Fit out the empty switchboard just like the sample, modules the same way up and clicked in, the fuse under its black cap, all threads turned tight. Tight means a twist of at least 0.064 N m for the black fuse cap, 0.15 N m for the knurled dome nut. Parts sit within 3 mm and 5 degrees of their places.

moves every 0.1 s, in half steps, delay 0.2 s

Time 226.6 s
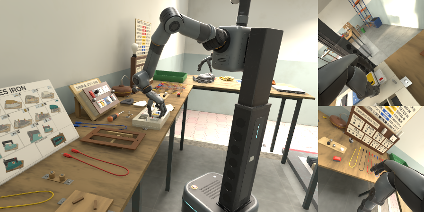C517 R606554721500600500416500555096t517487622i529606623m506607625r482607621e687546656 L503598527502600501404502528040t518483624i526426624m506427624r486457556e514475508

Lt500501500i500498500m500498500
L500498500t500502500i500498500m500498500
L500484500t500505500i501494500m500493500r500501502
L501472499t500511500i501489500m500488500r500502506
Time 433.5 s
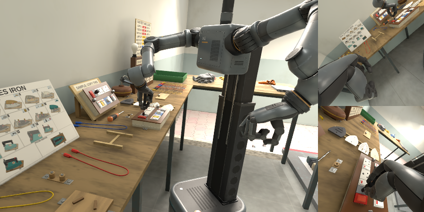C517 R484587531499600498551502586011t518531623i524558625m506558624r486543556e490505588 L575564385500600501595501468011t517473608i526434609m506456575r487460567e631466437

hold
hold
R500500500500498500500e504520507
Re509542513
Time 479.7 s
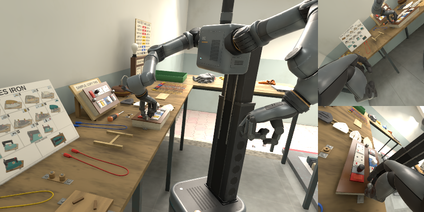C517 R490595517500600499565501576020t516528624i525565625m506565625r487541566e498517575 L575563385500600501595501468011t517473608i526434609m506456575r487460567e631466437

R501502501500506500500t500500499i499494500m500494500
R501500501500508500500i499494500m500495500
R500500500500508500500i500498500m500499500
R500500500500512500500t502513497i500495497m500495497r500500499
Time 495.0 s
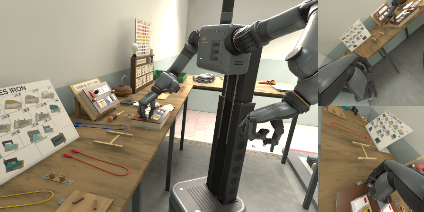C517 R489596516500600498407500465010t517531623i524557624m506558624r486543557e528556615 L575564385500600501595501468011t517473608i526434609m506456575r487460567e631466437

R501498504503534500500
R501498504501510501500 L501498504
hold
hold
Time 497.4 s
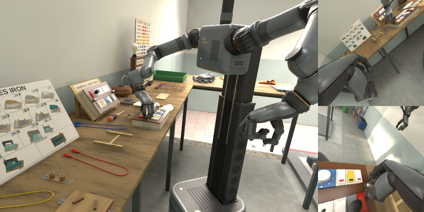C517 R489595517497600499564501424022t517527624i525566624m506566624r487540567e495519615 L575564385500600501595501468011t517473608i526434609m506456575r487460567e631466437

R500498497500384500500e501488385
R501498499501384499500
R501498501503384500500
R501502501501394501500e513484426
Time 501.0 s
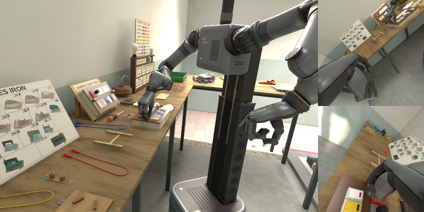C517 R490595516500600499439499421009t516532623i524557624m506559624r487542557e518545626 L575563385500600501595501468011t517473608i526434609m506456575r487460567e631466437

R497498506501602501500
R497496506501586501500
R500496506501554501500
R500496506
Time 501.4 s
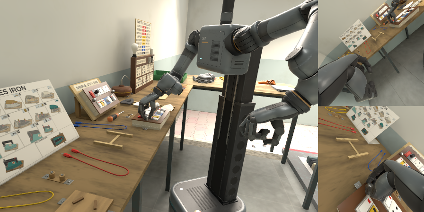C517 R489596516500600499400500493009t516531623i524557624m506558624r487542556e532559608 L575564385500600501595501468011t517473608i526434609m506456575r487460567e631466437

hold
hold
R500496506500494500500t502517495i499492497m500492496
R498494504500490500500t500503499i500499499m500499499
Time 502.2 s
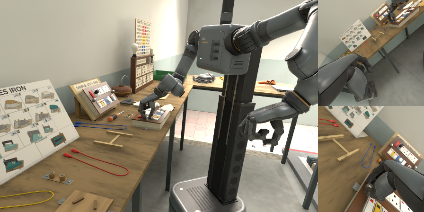C517 R489595517499600499401499513013t517528624i525558624m506558624r487542556e535560602 L575564385500600501595501468011t517473608i526434609m506456575r487460567e631466437

R500500500501406499500t500497499i501506500m500506500r500499503
R501502499500390497500t500497500r500499505
R504500499499384499500t500499500r500500506e433430584
R506498500499384499500t500501500i500502500r500499506
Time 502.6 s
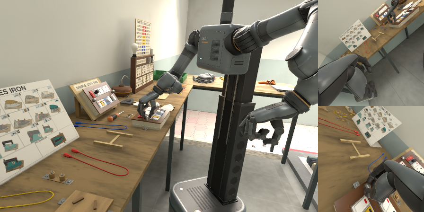C517 R488594517498600500406498466018t517527623i525561625m506562624r487542557e528555615 L575564385500600501595501468011t517473608i526434609m506456575r487460567e631466437

R504498499500388497500r500499505
R504498499499394496500t500502500r500499504
R503498500497402497500
R500498503497408497500
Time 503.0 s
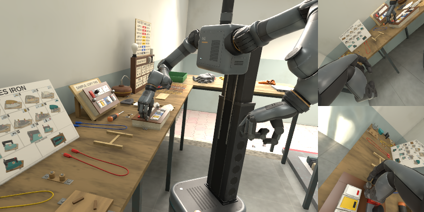C517 R489594516498600500465500406022t517526623i525566625m506565624r487540564e512538628 L575563385500600501595501468011t517473608i526434609m506456575r487460567e631466437

R500498503500410497500
R500496500500408497500
R504496499499406496500
R504496499499398496500
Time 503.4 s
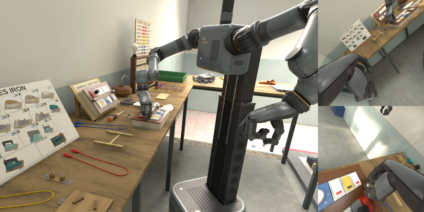C517 R489595517497600500534501406021t517528623i525566625m506566624r487540566e497520622 L575563385500600501595501468011t517473608i526434609m506456575r487460567e631466437

R501496499499390499500
R501496499499386499500
R501498499500384497500e501488385 L500500500
R501498499501384499500
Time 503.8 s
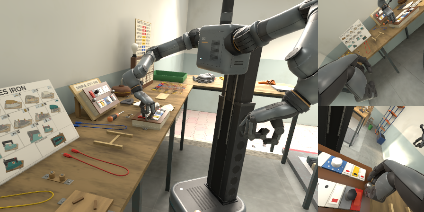C517 R489595517498600499590502456021t517528623i525566625m506566624r487540566e494520604 L575563385500600501595501468011t517473608i526434609m506456575r487460567e631466437

R501498499501386499500
R503502500500396500500e513484423
R503506500500410500500
R500504500500440500500
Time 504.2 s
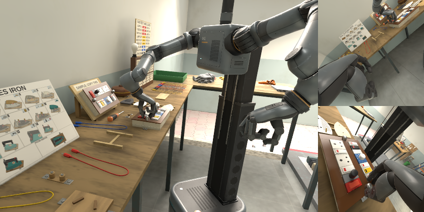C517 R489595517499600499591501540021t517528623i525566625m506566624r487540566e495518582 L575564385500600501595501468011t517473608i526434609m506456575r487460567e631466437

R500502500500476500500
hold
hold
R501502501501502499500i500499500
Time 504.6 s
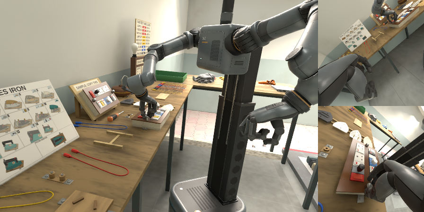C517 R490596517499600498565502576021t517528623i525566625m506566624r487540566e497516575 L575564385500600501595501468011t517473608i526434609m506456575r487460567e631466437

R501502501501506499500t500504500i500495500m500496500
R500502500500506500500
R500500500500506500500t500499500i500495500m500496500
R501500501500508500500i500495500m500496500
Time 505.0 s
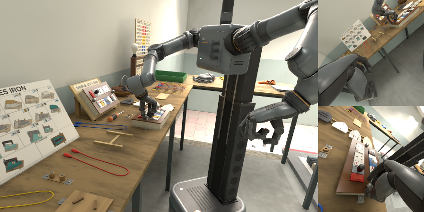C517 R490596517500600499566501575020t517528623i525565625m506565624r487540566e497516574 L575564385500600501595501468011t517473608i526434609m506456575r487460567e631466437

R501500501500508500500i500495500m500496500
R501500501500506500500i500495500m500496500
R500500500500512500500i500499500m500495500
R501500499500538500500t501509498i500495498m500497498r500500499
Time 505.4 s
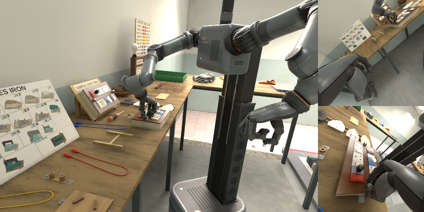C517 R490596517500600499570501572015t517527623i525559625m506560624r487540566e497516575 L575564385500600501595501468011t517473608i526434609m506456575r487460567e631466437

R500500500500566500500t502517496i499492497m500494497r500500497
R499500499499590501500t502523493i499489495m500491495e485508560
R500500500499606501500t503522493i499489495m500490495r500500497
R500498500500612500500t503523491i499487494m500489494r500500497
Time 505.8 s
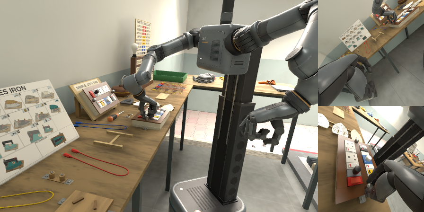C517 R490596517499600499587501549012t517529623i524557625m506558624r487540565e496518579 L575564385500600501595501468011t517473608i526434609m506456575r487460567e631466437

R500498500500614500500t503524491i499486495m500488494e494508606
R497498500499614501500r500500497
R499498501499612501500r500500497
R499498501499604501500i499486494e512492592
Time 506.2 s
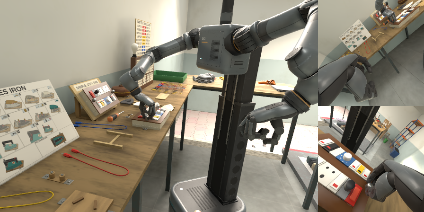C517 R490596516499600500595501468010t516531623i524557624m506558624r487540562e494520599 L575564385500600501595501468011t517473608i526434609m506456575r487460567e631466437

R499500501499596501500t504524491r500501497e519502577
R499500501499590501500e535532568
R497498503499588501500 L499500501
R497498503499588501500r500501499e558568542
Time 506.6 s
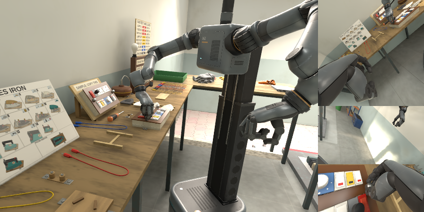C517 R490596516499600500543501410010t516531623i524557625m506558624r487541559e496520619 L575563385500600501595501468011t517473608i526434609m506456575r487460567e631466437

R499498501500594503500
R499498501500604503500
R497498503500610503500
R497498503501614504500
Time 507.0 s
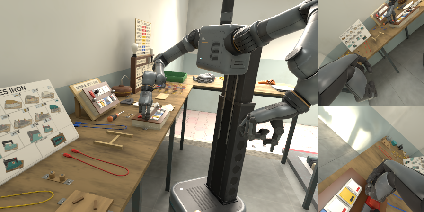C517 R490595516500600500476500403010t516531623i524558625m506558624r487542557e509535628 L575564385500600501595501468011t517473608i526434609m506456575r487460567e631466437

R497498503503616503500
R497498503501614501500
R497498503503602503500e548538407
R500496503503586503500
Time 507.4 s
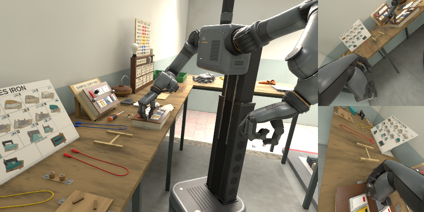C517 R489596516500600499411500455010t517531623i524558625m506558624r487542557e527554618 L575564385500600501595501468011t517473608i526434609m506456575r487460567e631466437

R500496503501554501500
L501498501
hold
hold
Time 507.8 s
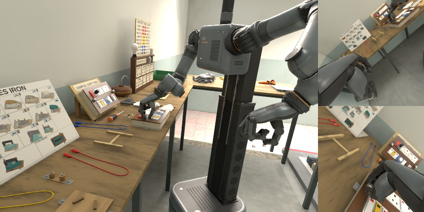C517 R489596517499600499401500516010t517531623i524557624m506557624r487542557e536560601 L575564385500600501595501468011t517473608i526434609m506456575r487460567e631466437

R500496503500494500500t503521493i499488495m500491496r500501500 L500498503
R500494503499490501500t501509497i500495498m500496498
R500490503499488501500t500499500i500501500m500501500r500499500
R500488503500482500500i500501500m500501500r500499500
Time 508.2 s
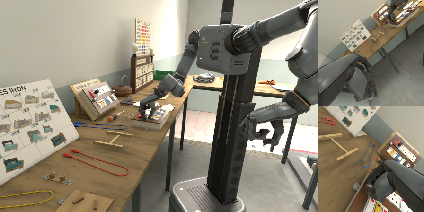C517 R489596517499600499401499516010t517531623i524557624m506557624r486542557e536560600 L575564385500600501595501468011t517473608i526434609m506456575r487460567e631466437

R500490503500456500500t499499500i500501500m500502500e475488544
R503496500500428500500t500499500i500502500m500503500e463478572
R501502499500406500500t500496500i500504500m500505500
R501502499500392497500t500497500
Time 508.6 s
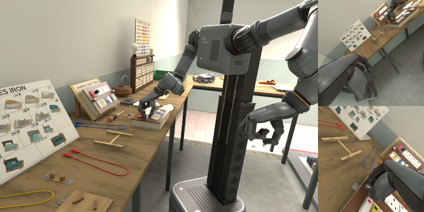C517 R489594517498600499400498498013t517529623i525559625m506558624r487542557e533559606 L575564385500600501595501468011t517473608i526434609m506456575r487460567e631466437

R503500500500384497500t500499500i500504500m500504500r500500502e431430582
R504498499499384499500t500501500i500504500m500503500r500499505
R503498500499390499500r500499505
R503498500499396499500r500499506e415396513
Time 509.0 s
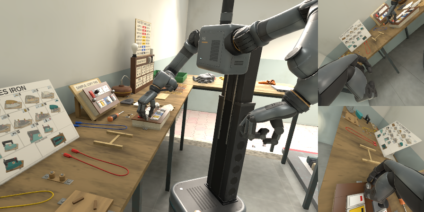C517 R489594517499600500430499429021t517526623i525563625m506563624r487542557e521549624 L575563385500600501595501468011t517473608i526434609m506456575r487460567e631466437

R501498501497402497500m500501501r500499505
R500498503499408496500r500500504
R499498501500412497500r500500503
R500496500499410499500
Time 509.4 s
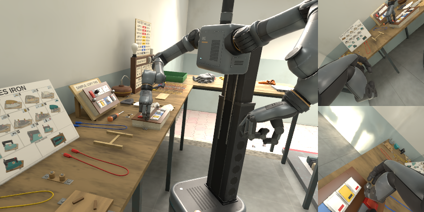C517 R490594516498600500502500400022t517527623i525566625m506566624r487540564e503527627 L575563385500600501595501468011t517473608i526434609m506456575r487460567e631466437

R504496499499404499500
R504496499500396497500
R501498499500390497500
R501498499500386497500
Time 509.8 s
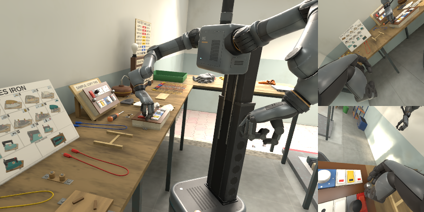C517 R489594517497600499565501424023t517527623i525566625m506566625r487540567e495519615 L575563385500600501595501468011t517473608i526434609m506456575r487460567e631466437

R501498499501384499500
R500498500501386499500e507486393
R501500501501386499500
R501502501501394501500
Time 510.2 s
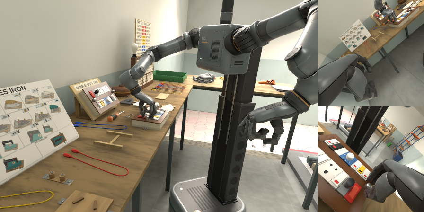C517 R489595517498600498600502499023t517527623i525566625m506566625r487540567e494519592 L575563385500600501595500468011t517473608i526434609m506456575r487460567e631466437

R500506500501410501500e514488444
R500506500500442500500
R500504500500476500500
hold
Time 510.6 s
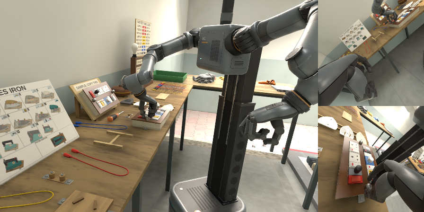C517 R490595517499600498572502570023t517527623i525566625m506566625r487540567e497516576 L575563385500600501595501468011t517473608i526434609m506456575r487460567e631466437

R500500500
Ri500499500m500498500
R501500501500502500500t500504501i500495500m500494500
R501502501501506499500
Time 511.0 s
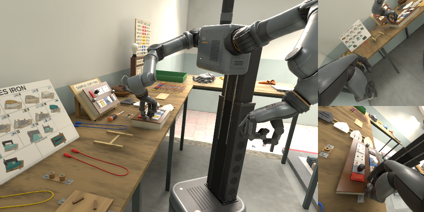C517 R490596517499600498564502577023t517527623i525566625m506566625r487540567e497516575 L575563385500600501595501468011t517473608i526434609m506456575r487460567e631466437

R500502500501506499500i500495500m500494500
R500500500500506500500t500499500i499495500m500494500
R501500501500508500500i500495500m500494500
R500500503500508500500i499494500m500499499
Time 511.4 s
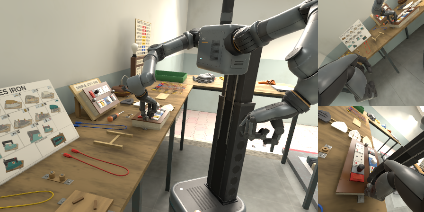C517 R490596517500600499566501575015t517529624i525561625m506560625r487540567e497516574 L575563385500600501595501468011t517473608i526434609m506456575r487460567e631466437

R499500501500506500500t501512497i500497498m500496497
R499500499500508500500t502525493i499492497m500491495r500500497
R499500499500530500500t503531489i499489495m500487494
R500500500500558500500t502524492i499490496m500488495r500500497
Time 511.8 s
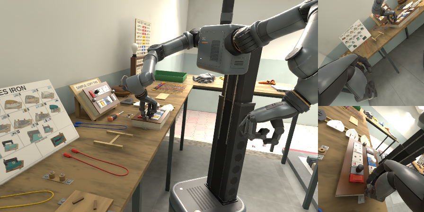C517 R490596517499600499570501571013t517528624i524557625m506558625r487540567e497516575 L575563385500600501595501468011t517473608i526434609m506456575r487460567e631466437

R503500500499584501500i499489496m500487494r500500497e486508553
R503500500499602501500r500500497
R500500500499610499500t503524492
R500500500499614499500t503527490i499487495m500485493r500500497e491508606
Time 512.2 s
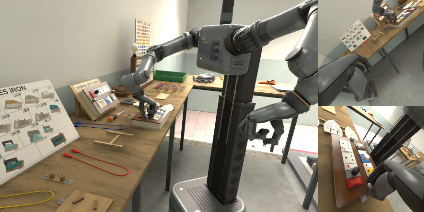C517 R490596517499600499593501537010t517531624i524558625m506558625r487540563e496518582 L575563385500600501595501468011t517473608i526434609m506456575r487460567e631466437

R500500500500614500500t504530488i499485494m500484492
R499500499500612500500t504531486i499484493m500483491r500501497
R497500500499606501500
R497500500500598503500r500501498
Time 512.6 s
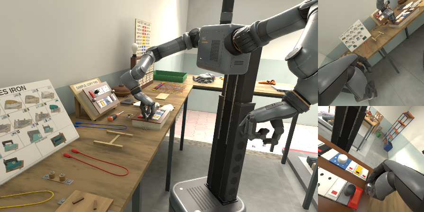C517 R490596517499600500588501453010t517532624i524558625m506558625r487540560e494520604 L575563385500600501595501468011t517473608i526434609m506456575r487460567e631466437

R497500500500590503500t503530487r500501498e530522568
R497500500499588501500
R497498500499588501500e555564545
R497500500499592501500 L499500501
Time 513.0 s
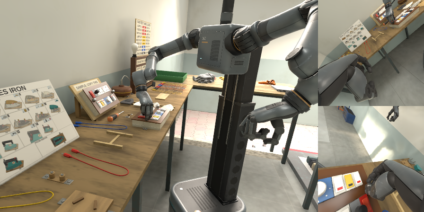C517 R490595516499600500532500405009t518532623i525558624m506558625r487542557e498522622 L576563385500600501595501468011t517473608i526434609m506456575r487460567e631466437

R497500500500600503500
R496498501501608501500 L499500501
R494500503501612501500
R494500503501616501500
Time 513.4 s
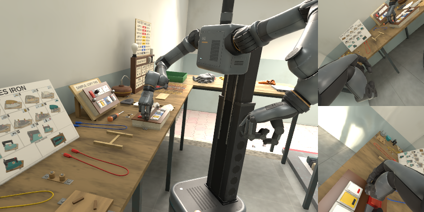C517 R490595516500600499462499407009t517532623i525558624m506558625r487542556e512539628 L575563385500600501595501468011t517473608i526434609m506456575r487460567e631466437

R494498503501616501500t504527489i499486495r500501500
R494498505503606503500t505523492i499489496m500485493e551542407
R495496507503592503500t508526490i499488495m500484492e536526412
R497496508501566501500t511529488i499487494m500482491e524514437
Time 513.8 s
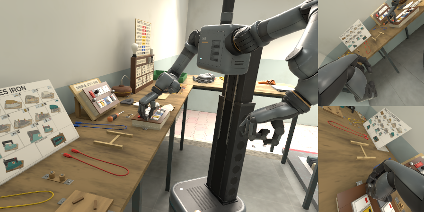C517 R489596516501600499405500469009t513532623i524557624m506559625r486542556e530557614 L576564385500600501595501468011t517473608i526434609m506456575r487460567e631466437

R497496508501530501500t512531487m500482490
R498496510m500481490 L500494506
Rt512532486
Ri499489495
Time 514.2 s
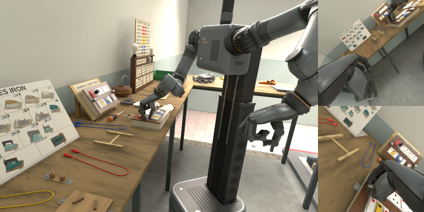C517 R489596516500600499401500517008t511532623i524555623m506559625r486543556e535560600 L575564384500600501595501468011t517473608i526434609m506456575r487460567e631466437

Rt507517495i500494498m500490496
Rt499500500i500499500m500499500
Rt500499500i500501500m500501500
Rt500499500i500501500m500502500
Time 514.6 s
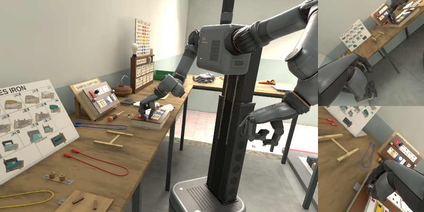C517 R489596516499600499401499517009t511531623i524555624m506559625r486543556e535560600 L575564384500600501595501468011t517473608i526434609m506456575r487460567e631466437

Rt500500499i500501499m500503499
R503498500t500499499i500501499m500504500 L504498502
Rt503494500i501509500m500509500r500498504
R502500496t505488500i501516500m500513500r500497506
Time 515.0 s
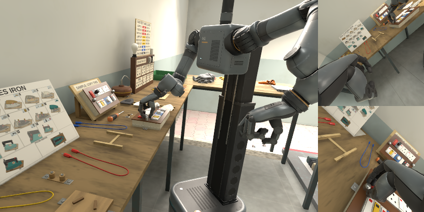C517 R488595518499600499402499518015t511528623i525559624m506561625r486543556e535560601 L575563385500600501595501468011t517473608i526434609m506456575r487460567e630466437

R502500496t504491500i502517500r500498507
Rt503495500i501509500r500499506 L501500501
Rr500500505
hold
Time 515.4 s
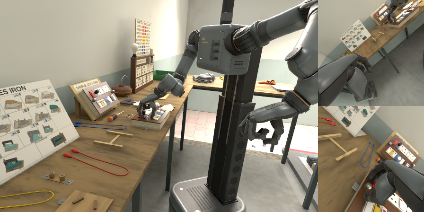C517 R489595517499600499402499517039t515518623i526575624m506574625r487540563e535560600 L575563385500600501595501468011t517473608i526434609m506456575r487460567e631466437

R500498503 L497500500
hold
R500498500
R500498500 L500498500
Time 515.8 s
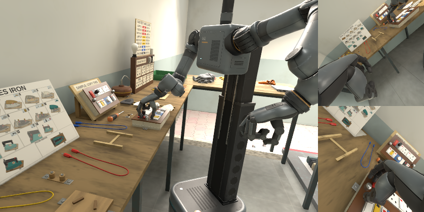C517 R489595517499600499401499517040t516518623i526576624m506575625r487540566e535560600 L575564385500600501595501468011t517473608i526434609m506456575r487460567e631466437

R500496500500496500500
R500490500500486500500
R500482500500470500500
R499474501500454500500
R499468501500444500500
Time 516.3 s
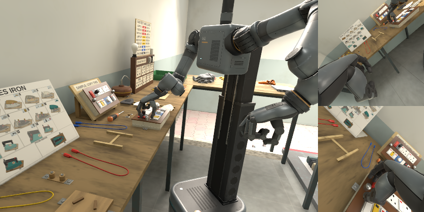C517 R489594517499600499401499512040t516518623i526576624m506575625r487540567e535560602 L575564385500600501595501468011t517473608i526434609m506456575r487460567e631466437

R500468500499442499500e468478554
R500472500499452499500e470478544
R500480500500468500500
R500490500500482500500
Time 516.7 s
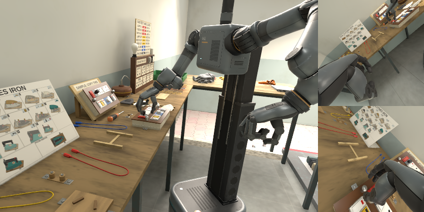C517 R489588517499600499404499473040t516518623i526575624m506575625r487540567e529557612 L575563385500600501595501468011t517473608i526434609m506456575r487460567e631466437

hold
hold
hold
R500504500499470499500t500505501i500496501m500494500
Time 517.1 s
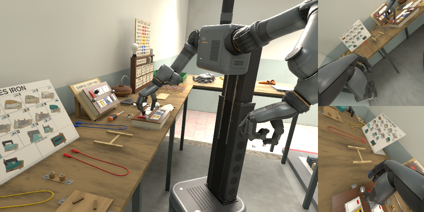C517 R489585517499600499410499457040t516518623i526575624m506575625r487540567e526554616 L575564385500600501595501468011t517473608i526434609m506456575r487460567e631466437

R499510499499438499500
R499514501499420499500t500505500i500496500
R501516501499408499500t500503499m500498499e444436551
R501516501499402499500t501511497i499493498m500494498r500500498
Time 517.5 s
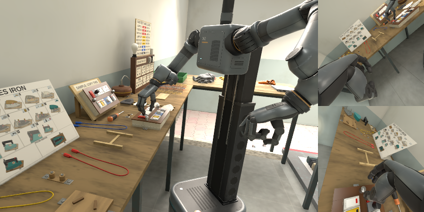C517 R489586516499600499427499432032t516522624i526572625m506570625r487540567e523551621 L575564385500600501595501468011t517473608i526434609m506456575r487460567e631466437

R499516501499402499500t500502500i500498500m500498500r500499500
R500516500499404499500t501508499i500496500m500496499r500500499
R500514500499406499500t501512497i500494499m500495498r500500497
R499512501499416499500t500497501i500501501m500503501r500500501
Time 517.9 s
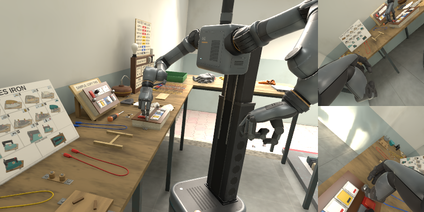C517 R489590516499600500491500400022t517528623i525568624m506566624r487540566e510536628 L575563385500600501595501468011t517473608i526434609m506456575r487460567e631466437

R499510501499428499500
R500510500499456499500i500504501
R501510499500484497500m500502500
R501510501
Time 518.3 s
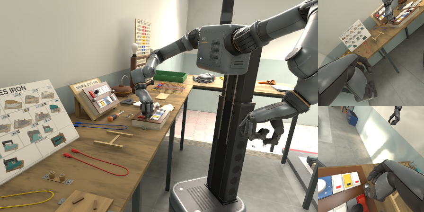C517 R489593516499600499548499412023t517528623i525568625m506568625r487540566e499525621 L575564385500600501595501468011t517473608i526434609m506456575r487460567e631466437

R501508501500500500500
hold
hold
hold
